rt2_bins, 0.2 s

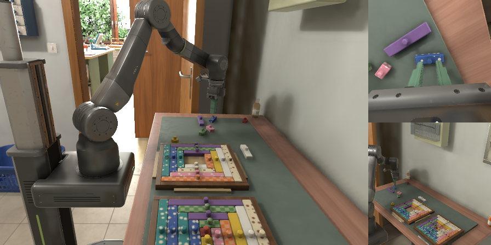R 529 317 70, 0 0 -100, 43 90 0, 25. Base. Camera 326 -776 427, 5 93 -36, 100 -4 4

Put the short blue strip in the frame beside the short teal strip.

0 128 128 115 128 128 128 197 128 128 128
